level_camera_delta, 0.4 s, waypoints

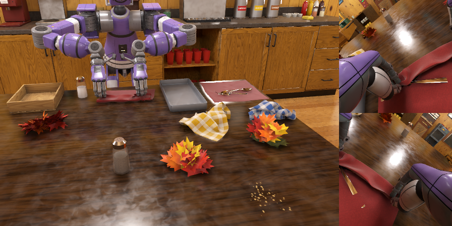R -319 476 1179, 1 100 -5, 18 -5 -98, 0, tips 15 44 122, 22 56 125, 4 54 124, -13 52 122. L -149 477 1201, 1 100 -5, -18 5 98, 0, tips 16 -44 122, 21 -58 125, 4 -57 125, -12 -54 122. Base. Camera 1258, 0 44 90, 100 0 0

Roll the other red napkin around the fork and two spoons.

R500500500500500500520t500480503i499515501m500513501r500516500 L500500500500500500522t499520503i500487501m500487501r500481500 B500500500
